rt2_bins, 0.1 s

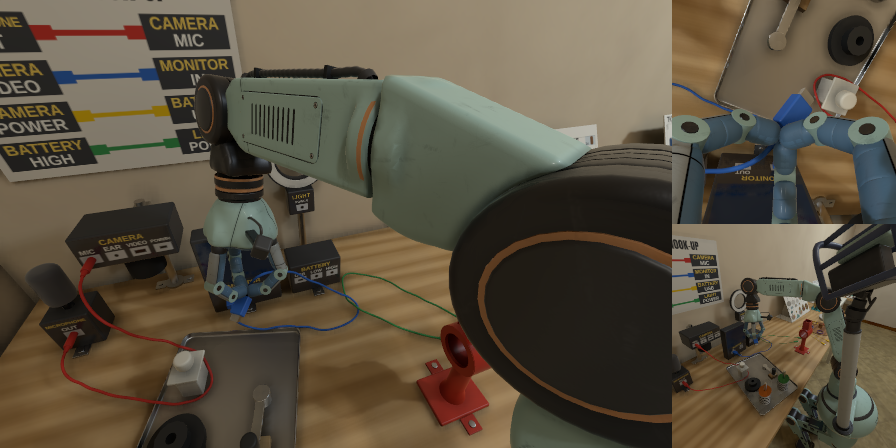R 420 220 166, -21 15 -97, 31 95 8, 2, tips 0 -12 132, 5 2 130, -7 5 132. Base. Camera 106 182 487, 78 -26 -56, -32 -95 0

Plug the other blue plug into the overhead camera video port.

0 128 139 134 127 123 106 255 128 129 127 128 128 128 128 128 128 128 128 128
